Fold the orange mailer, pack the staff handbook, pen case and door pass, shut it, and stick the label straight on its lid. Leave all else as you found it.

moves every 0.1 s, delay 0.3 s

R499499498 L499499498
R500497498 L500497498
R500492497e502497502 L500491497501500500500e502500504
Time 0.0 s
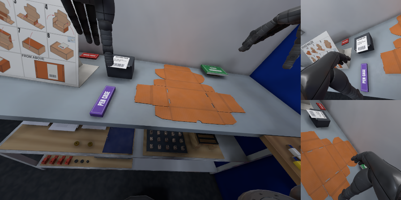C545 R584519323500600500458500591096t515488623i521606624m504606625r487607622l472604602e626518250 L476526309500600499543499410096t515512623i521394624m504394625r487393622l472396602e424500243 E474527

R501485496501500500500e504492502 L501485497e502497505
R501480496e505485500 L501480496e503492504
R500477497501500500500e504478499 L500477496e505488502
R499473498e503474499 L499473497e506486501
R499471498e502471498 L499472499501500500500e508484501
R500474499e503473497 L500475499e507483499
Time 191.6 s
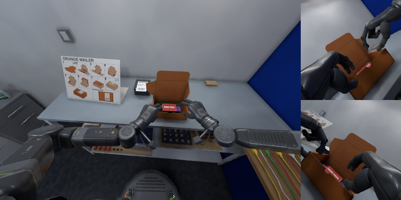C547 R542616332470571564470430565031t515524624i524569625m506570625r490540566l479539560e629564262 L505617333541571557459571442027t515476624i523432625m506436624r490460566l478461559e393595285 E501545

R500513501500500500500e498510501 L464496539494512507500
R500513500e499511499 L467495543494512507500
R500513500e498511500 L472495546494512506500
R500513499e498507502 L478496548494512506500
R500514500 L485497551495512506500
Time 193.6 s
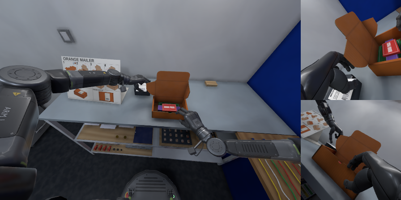C547 R541626331469568567472427562034t515523624i524572626m507572626r490540566l479539560e627571264 L489613380538591518418542462031t515476624i524430625m506430625r490460566l478461559e408550307 E501545

Rm500485496
Ri499485496
L501500500
Ri499485496 L503502497499500500500
L504502492499498499500
L500501485500494498500
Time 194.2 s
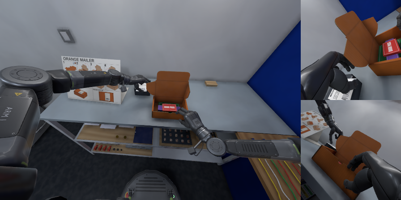C547 R541626331469568567471426561032t515523624i524571626m506570626r490540566l479539560e627571264 L490614380538591518418542462031t515476624i524430625m506430625r490460566l478461559e409550307 E501545

Rm499487495 L496500477501489498500
L497500470502486497500
L502501467503485496500
Ri498486497 L506504469504486495500
Rm500489497 L511504474504487495500e486530490
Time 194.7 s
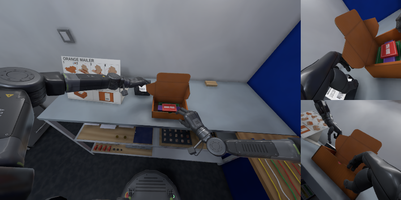C547 R541626331469568567472426561031t515523624i524570625m506569625r490540566l479539560e627571264 L490614372538590523423544453031t515476624i524430625m506430625r490460566l478461559e400550303 E501545

L516502480504489495500e495529495
L521498485505491495500e503526500
Rm500491498 L524496490505492495500e508521504
Ri498488498 L526494495504494496500i501500500
Ri498488498 L528494501503495496500
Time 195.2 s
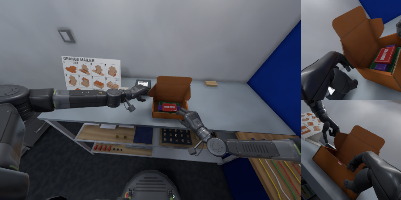C547 R541625331469568567471426561030t515524624i524568625m506568624r490540566l479539560e628571264 L494615360538584538441554440031t515476624i523430625m506430625r490460566l478461559e393563298 E501545

Rm500491498 L528494505503496497500
Ri499487497 L526496509502497499500i501498500
L522496513501498500500
L519497517500498500500
L516498519500498500500i499500500m501497500
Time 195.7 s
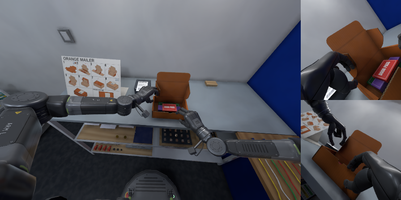C547 R541625331469568567471426561031t515524624i523570626m507570625r490540566l479539560e627571264 L507611358539579548451561438030t515477624i524432625m506431625r490460566l478461559e402569303 E501545

Rm499490497 L511499519m501497501e516496508
Ri498486496 L506500516m501496501
L502501511
L500500501
Ri499486496 L497498488m500496501
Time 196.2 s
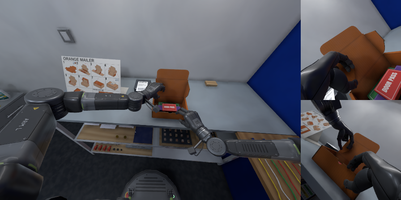C547 R541625331469568567471426561032t515524624i524570626m506570625r490540566l479539560e627571265 L515610366537579549453562437030t515477624i523430625m506432625r490460566l478461559e411568308 E501545

L494495476
L490492468e485493494
L492486467498498501500e487488496
Ri498485496m500490497 L500478469493495503500e502475504
L508471477488492505500e518461511
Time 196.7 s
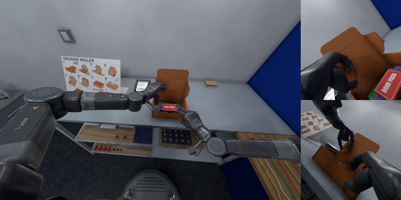C547 R541626331469568567471426561032t515524624i524571625m506570625r490540566l479539560e627571264 L513609361537579549453562437032t515477624i523430625m507429625r490460566l478461559e407568306 E501545

L513464490486490507500m500501500
L513459504486490507500m500502499
L513457513486490507500
R501514499 L512459519486490506500
L511460523486490506500m500501500e533462501
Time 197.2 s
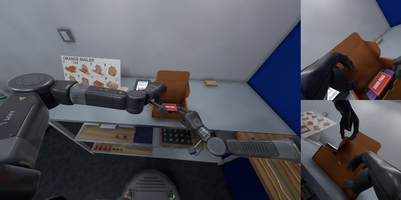C547 R541625331469568567471426561032t515524624i524571625m506570625r490540566l479539560e627571264 L515595349526588540457547423032t515477624i523430625m507428626r490460566l478461559e415549310 E501545

Ri499484496m501490497 L510462528487490506500e535468500
L510465531487490506500e539475500
Ri498484497 L509473535487490506500e540484500
Rm499490498 L506486539490492505500
L502496536493494503500
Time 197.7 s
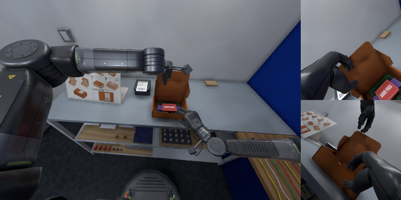C547 R541625331469568567471426561032t515524624i524571625m507570625r490540566l479539560e627571264 L520574359510597521469523408031t515477624i523430625m507430625r490460566l478461559e432531311 E501545

L499501523
hold
hold
Ri498483495 L499500501500500500500
hold
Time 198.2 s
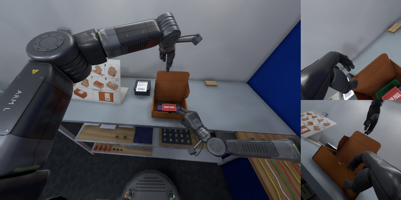C547 R540626331469568567471426561032t515524624i524571626m507570625r490540566l479539560e627571264 L522569373502600508478508403031t515477624i523430625m507430625r490460566l478461559e444531311 E501545

hold
hold
hold
L498500501
L497500502
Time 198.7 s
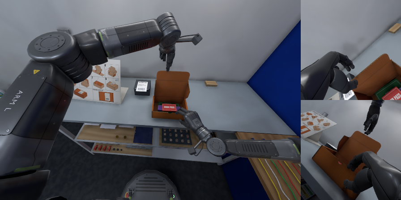C547 R541626331469568567471426561032t515524624i524570626m507570625r490540566l479539560e627571264 L523569373502600508477508403031t515477624i523430625m507430625r490460566l478461559e444531311 E501545

Ri498483495
hold
hold
L500512500t500496500i500503500m500504500
Rm499490497 L501523500i500504500
L500525501t500496500m500504500
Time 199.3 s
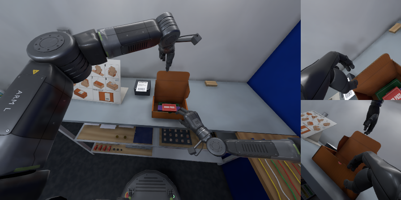C547 R541626331469568567471426561032t515524624i524570625m507570625r490540566l479539560e627571264 L522569373502600508478508403031t515477624i523430625m507430625r490460566l478461559e444531311 E501545

L499518501t500496500i500504500m500504500
Ri498482495 L499510501i500504500m500504500
L499504501501500500500t500497500i500504500m500504500
L499500500502500499500t500497500i500504500m500505500
L499500498505500499500t500497500i500504500m500504500e495495499
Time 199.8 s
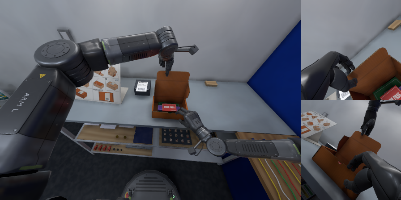C547 R541626331469568567471426561031t515524624i524570625m506570625r490540566l479539560e627571264 L522579373502600508478508403019t515471624i523436625m507436625r490460566l478461559e443536312 E501545

L499501495509500498500t500496500i500504500m500505500
Rm500491498 L498501492514500497500t500496500i500504500m500505500
L497503490517500496500t500496500i500504500m500505500
L497503489519500495500t500496500i500505500m500505500
L498505488519500495500t500496500i500505500m500505500
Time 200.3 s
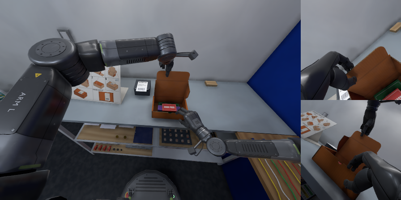C547 R540626331469568567471426561031t515524624i524570625m506570625r490540566l479539560e627571264 L522579371505598521478522405008t515466624i523442625m507443625r490460566l478461559e439535312 E501545

L498507488519500495500t500496500i500505500e493507501
L498509489519500496500t501495498i499503498m499503498
Rm501491498 L498510490519500496500t502481492i497511495m499509494r500500497l501500498
L498513491519500496500t504468483i496517491m498515490
L498515492519500495500t505466481i496520490m498517489l501500497
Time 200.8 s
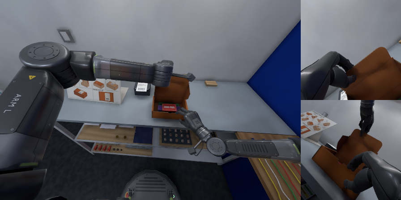C547 R541625331469568567471426561032t515524624i524570625m506570625r490540566l479539560e627571265 L522580366512584553481555418001t515462624i524445626m507448626r490460566l478461559e433537313 E501545

L499518493518500496500t505468482m498518489r500500497e508522504
Rm499491498 L499520495518499496500t504469483l501500498e511524504
Ri498482494 L499522498517499497500t505471485i496521490r500500497l500500498e513524503
L499523501515499497500t505470483i497520491m499518489r500500497l500500498e508530503
L499519503509500499500e505523501
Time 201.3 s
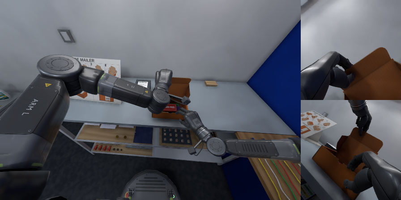C547 R541625332469568567471426561032t515524624i524570625m507570625r490540566l479539560e627571265 L522583362519559579487581443000t515457622i522445625m506447625r490460562l479461556e435547315 E501545

Ri498482495 Lm499519489r500499497l500499498
Li494518492l500499498
hold
Lt505469482m498518490r499499498l500499498
L500505503496499501500t503483492i500510496m499510495r500500499l500500499
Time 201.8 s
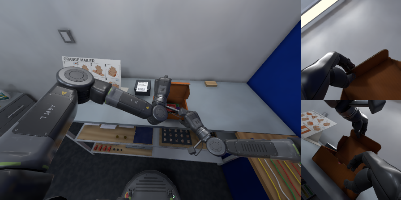C547 R541626332469568567471426561031t515524624i524570625m506569625r490540566l479539560e627571265 L521587361521545587490589456000t515458622i525446625m506447625r491459558l479460553e437555315 E501545

L500502501492499502500t501500500i503501500m500501500r500500501l500500501
L501501500489500503500t501501500i503499500m500499500
Ri497482496 L501503499488500504500t501501500i501498500m500499500r500500501
Rm500492498 L501505499487500504500t501501500i501498500m500498500
L499507498488500503500t500503500i500499499m500498499
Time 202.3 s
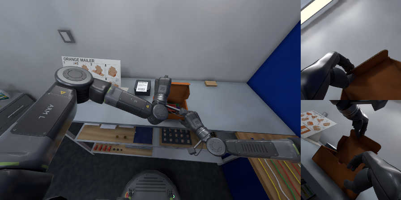C547 R541626331469568567471426561031t515524624i524570625m506570625r490540566l479539560e627571265 L522587360520552583489585449000t515460623i525444626m506445625r490459558l478460553e436554315 E501545

L498508498490500503500t500510501i500492499m500491499r500500502l501501502e497494500
Ri498482495 L498510498491500503500t500516502i499486499m500485499r500501503l501502503
L499512499492500503500t500519501i499481498m499479498r500501508l501502503
Rm499492497 L499512501494500501500t500514501i499484498m499482499l500501503
Ri498482494 L499514502497499501500i498493499m500494500r499500508
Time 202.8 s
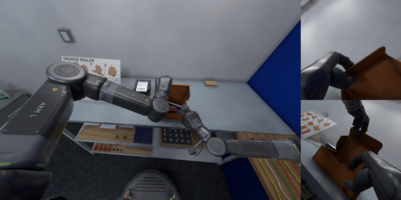C547 R541625331469568567471426561032t515524624i523570626m507570625r490540566l479539560e627571265 L521589357517567573485575435019t515468623i525433625m507434625r491459559l479461554e434550315 E501545

L499516503i499501501m500502501r499500506l500500502
L499518505i500505501m501505501
Rm500492498 L499520506501500500500i500507501m500506501l500500501e504512500
L499523509503500500500i500507501m500508501r500500499l500499501e505513500
Rm500492499 L500522513504500499500i499506501m500510500e505514500
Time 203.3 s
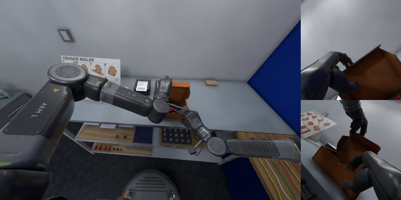C547 R541625331469568567471426561031t515524624i523570625m506570625r490540566l479539560e627571265 L521594356517569570485572433048t515482624i524419625m506418625r490460569l479462558e435553315 E501545

Rm500493499 L500522516504500499500i500505500m500513499r500500498e505516500
L500520518504500499500i500501500m500515498r500500498e504517500
L500515518505499499500i500498500m499512498e501520499
L499512516505499499500m499508499r500500498e500521498
L499507512m500504500e499514498
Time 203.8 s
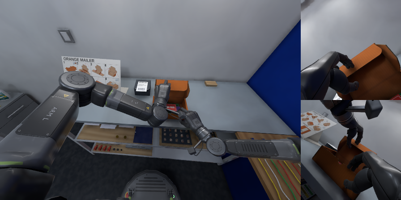C547 R540625331469568567471426561032t515524624i523570625m506570625r490540566l479539560e627571265 L522602361519561577486579440041t515482624i524427626m507425625r490460568l478461559e437560315 E501545

Ri498481495 L498505508m500501500
L499498500496499501500m500499501
L501489488489499503500m500497501
Rm500492498 L502479482483500504500m500497501
L501474482480500505500m500496501e494471501
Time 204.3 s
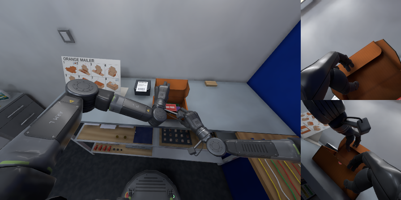C547 R541626331469568567471426561032t515524624i524570625m506570625r490540566l479539560e627571265 L522604363518560578487580441039t515482624i524425626m506430625r490460566l478461559e437566314 E501545

L499471488480500505500m500496501e494467500
L499469496481500505500m500496500e494467499
L499472504481500505500e495470498
Rm500491498 L500476509481500505500
Ri498480494 L500482511481500504500
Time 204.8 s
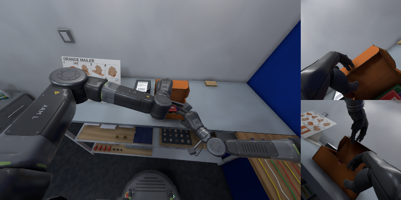C547 R541626331469568567471426561032t515524624i524570625m506570625r490540566l479539560e627571265 L522592355513582556482558420041t515482624i524425626m506426626r490460566l478461559e433552315 E501545

L501488512481500504500
L501492515480500504500
Rm500492498 L501494518480500504500
L500497521481500504500
L501501524483501504500
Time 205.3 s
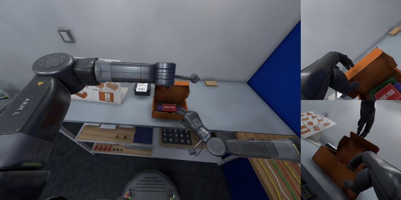C547 R541626331469568567472426561031t515524624i524570625m506570625r490540566l479539560e627571265 L523584359505597525478526406042t515482624i524425626m506424625r490460566l478461559e435543314 E501545

L503505529485501503500
Re498503503 L506507534487500503500e537501499
L507508535489499503500e542500496
L504504524494500502500e531499497
L500502510498500500500
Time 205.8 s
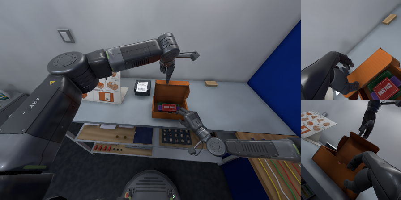C547 R541626331469568567472426561031t515524624i524570625m507570625r490540566l479539560e627571265 L524585371499600495477495403042t515482624i524425626m506424625r490460566l478461559e448543314 E501545

hold
L498500501
Ri497481495
L499504496498500501500
L499511486493499502500
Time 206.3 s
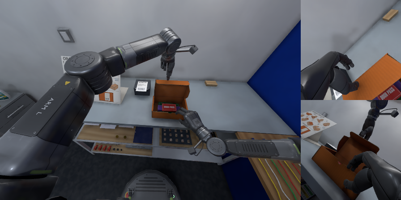C547 R541625331469568567472426561031t515524624i524570625m507570625r490540566l479539560e627571264 L525585376498599490477489403042t515482624i524425626m506424625r490460566l478461559e455543313 E501545

L499517483491499502500
L499520488493500501500
L499517493
L498511492
Rm499493498 L498506490501500500500
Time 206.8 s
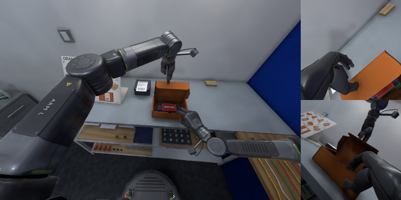C547 R540625331469568567471426561031t515524624i524570626m507570625r490540566l479539560e627571265 L525591370496598480478480404043t515483624i524425626m506424625r490460566l478461559e455545313 E501545

L498505489503500500500
L498504486506500499500
L497505481511500498500
L496508478514499497500t500499500e474497501
L496511476517500496500e476497500
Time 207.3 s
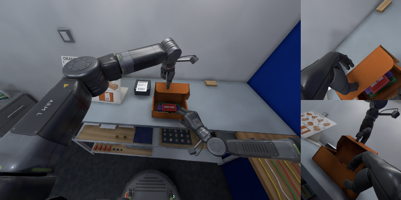C547 R540625331469568567471426561031t515524624i524570626m506570625r490540566l479539560e627571265 L525594364496599484478483404043t515482624i524425626m506424625r490460566l478461559e449546314 E501545

Ri498480494 L497515475518500496500i500501499e481501500
L497518476518500495500e487505500
L498517481514500496500
Rm500492499 L499509491i500502500
Li500503500
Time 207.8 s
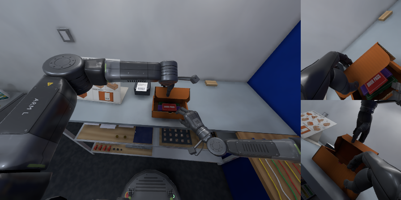C547 R541625331469568567471426561032t515524624i524570626m506570625r490540566l479539560e627570264 L524599353503599514479514403043t515482624i524423625m506424625r490460566l478461559e438545314 E501545

Li500504500
Lm500501500
R501513499 L500502501500500500500
R501503498 L499505499504500500500
R502492496 L498509496507500499500i500504500
R511487487m500494498 L498512494509500498500
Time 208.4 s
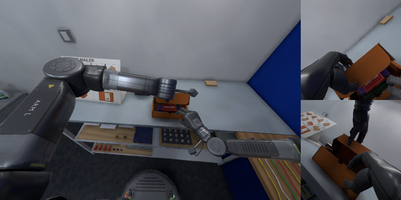C547 R541625331469568567472426561031t515524624i524570625m506570626r490540566l479539560e627571265 L523602350505598521479521405044t515483624i524424625m506424625r490460566l478461559e437547314 E501545

R521484478i500505501 L497513492509500498500
R530489475i502516505m501504500 L497515490511500498500t501498500
R534493479i502517505m500506501 L497518489512500498500e504515501
R532498487m500506501 L498519491510500498500i500502500e505513501
R527501495 L498516493506500499500t500497499
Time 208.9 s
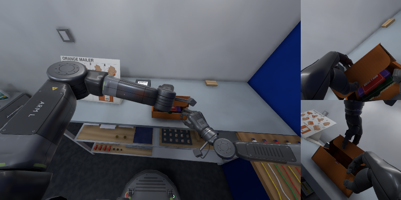C547 R547620324470571564470429564021t515524624i522555621m506563624r490540566l479539560e633565249 L523606347508594534480535408043t515483624i524425625m506425625r490460566l478461559e436552314 E501545

R516502499i500502500 L498512495499500500500
L498508495493500502500
L498506494487500504500t500497500
L499505493483500504500i499502500
L499506493481500504500t500501501
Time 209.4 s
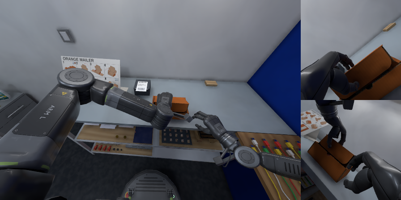C547 R560620320470571564470429564031t515523624i524569625m506570625r490540566l479539560e635561236 L522613344511590543480544412042t515482624i524425625m506425625r490460566l478461559e437556315 E501545

R499499500 L499508494481500505500e501496500
L499511496481500505500e503497500
L500511498484500503500
L499512499490500502500
L499511499
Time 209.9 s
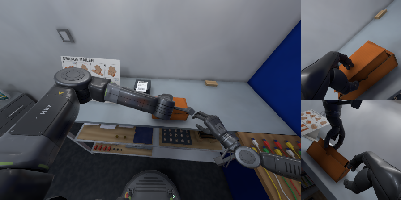C547 R560620320470571564470430564032t515523624i524570625m506570625r490540566l479539560e635561236 L522617339503599514478514403042t515482625i523425626m506424625r490460566l478461559e437555314 E501545

L499510500
L499512499i501500500
L499513499i501499500m501499501
L498514498i501498500m501498501
hold
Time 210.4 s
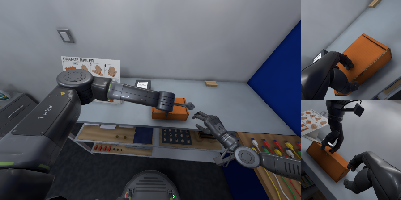C547 R560621320470571564470430564032t515523624i524570625m506570625r490540566l479539560e635561237 L522621339501600503478503402040t515482625i523427625m506426625r490460566l478461559e438557315 E501545

Li501497501m501497502
hold
Li501496502m500497503
Lm500496503
Li501496502
Li501495502
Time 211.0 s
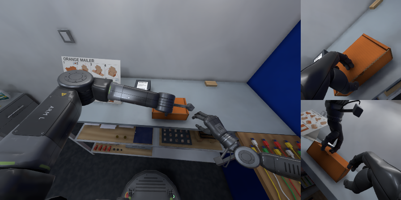C547 R560621320470571564470429564032t515523624i524570625m506570625r490540566l479539560e635561237 L522622340501600505478505402041t515482625i523427625m506426624r490460566l478461559e438557315 E501545

L499514499
Li501494501m501496502
R499500503
R499500504 Lm501495503
Li502493501
hold
Li502492501m501494503
hold
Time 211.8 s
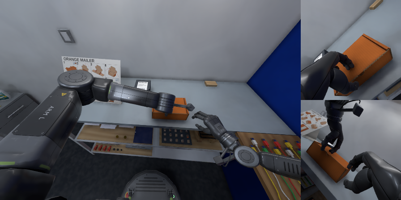C547 R560621321470571564470429564032t515523624i524570625m506570625r490540566l479539560e635561238 L522621340501600505478506402041t515482625i523426625m506425625r490460566l478461559e438557315 E501545

L499507499t500494500i501503501m500503501
L499494499i500504500m500504500
L497479498t500494500i500506500m500505500e496484500
L493464495t500498499i499503499m500501499e491476499
L486460493503500499500t500493498i500504499m500503499r500500499e484477498
Re500499501 L480467495510500497500t499500500i500501500m500502500r501500500e479482496
L474481501515500496500e475489495
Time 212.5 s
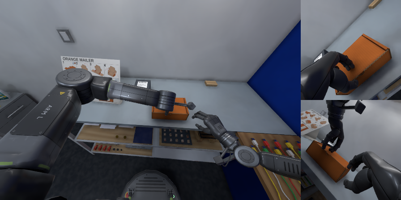C547 R560620320470571564470430565032t515523624i524570625m506570625r490540566l479539560e635561236 L521616337500600502478502402031t515476625i524430626m506429625r490460566l478461559e436551314 E501545

L471492511517501496500t500503501
L469503517518501496500t500501500
L470508520518500496500r499500500
L471509520518500495500
L472511520518500495500e472519492
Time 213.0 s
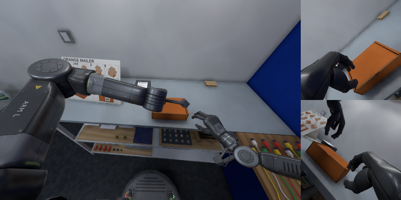C547 R560621321470571564470430564032t515523624i524570625m506570625r490540566l479539560e635561238 L510606341506597524478524406029t515475625i524431625m506431625r491460566l479461559e422549312 E501545

L472512520518500496500e475518492
L473513521518500496500e477521491
L474513523518500496500e479523490
L474514523518500496500e483524490
L475515523518501495500e486524490
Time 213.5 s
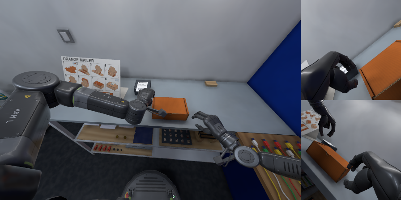C547 R560620320470571564470430564032t515523624i524570625m506570625r490540566l479539560e635561237 L496610352513584553481555418029t515475624i524431626m506431625r490460566l478461559e409558307 E501545

L476516524518501495500e490524491
L478516527516501496500e495523493
L481517531513500497500e501520497
L485514527509500498500e504514499
L493507514
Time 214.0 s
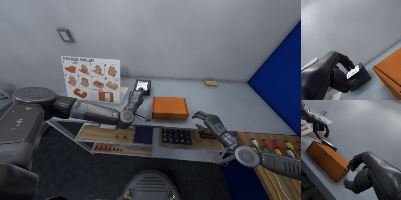C547 R560620320470571564470430564032t515523624i524570625m506570625r490540566l479539560e635561237 L484617365519562576485578440029t515475624i524431626m506431625r490460566l478461559e402570303 E501545

hold
hold
R499499499
hold
hold
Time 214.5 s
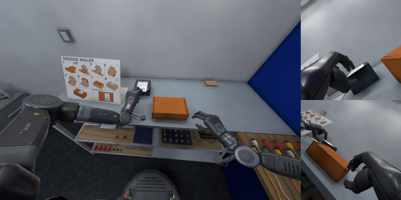C547 R560621320470571564470430564032t515523624i524570625m506570625r490540566l479539560e635561237 L479622374521553582487585448029t515475624i524431626m506431625r490460566l478461559e403574302 E501545

L499499499
L499498499
L499498499
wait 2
L502500510
L504500520
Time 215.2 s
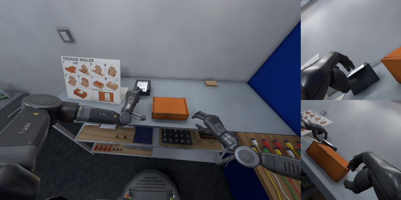C547 R560621320470571564470430564032t515523624i524570625m506570625r490540566l479539560e635561237 L480621374521553582487585448029t515475624i524431626m506431625r490460566l478461559e403573302 E501545

L505500523
L503499518
L502499512e508498505
L501499507
L500499503
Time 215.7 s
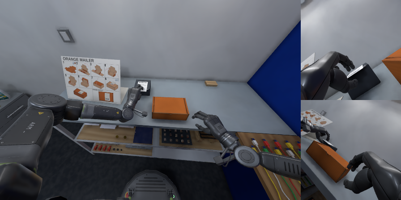C547 R560621320470571564470430564032t515523624i524570625m506570625r490540566l479539560e635561236 L482621382521553582487584448029t515475624i524431626m506431625r490460566l478461559e407574304 E501545

hold
hold
hold
hold
hold
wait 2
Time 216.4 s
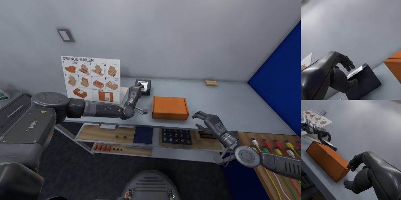C547 R560620320470571564470430564032t515523624i524570625m506570625r490540566l479539560e635561236 L482621384521553582487585448029t515475624i524431626m506431625r490460566l478461559e408573305 E501545

hold
Lt500495500i500505500m500505500
hold
Li500506500m500505500
Lt500496500i500506500m500505500
Lt500496500i500506500m500505500
Lt500496500i500506500m500505500
Lt500496500i500506500m500505500
Lt500496500i500506500m500505500
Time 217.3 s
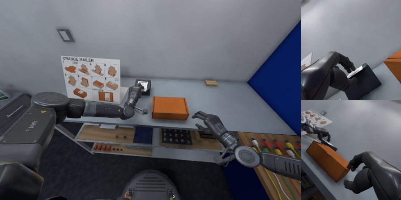C547 R560620320470571564470430564032t515523624i524570625m506570625r490540566l479539560e635561236 L482621384521553582487585448015t515469624i524440626m506438625r490460566l478461559e408573305 E501545

Lt500496500i500506500m500505500
Lt500496500m500505500
L499500499t500495500i500502499m500505500
Lt500494500
Lt500495499i499505499m500502499
